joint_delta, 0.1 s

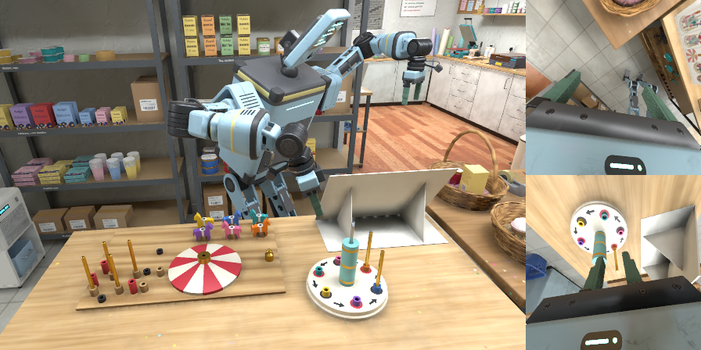R joints -30 113 52 99 -69 66 157, 522 -387 249, 23 25 -94, -74 67 0, 32. L joints 8 124 25 102 123 -90 24, 422 418 379, 0 0 -100, 0 -100 0, 110. Torso joints 437. Base. Camera 966 -1044 727, -63 64 -44, 72 69 -2

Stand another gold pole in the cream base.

R549405491543470558475500 L504501501499501497500500 T499 B500500500
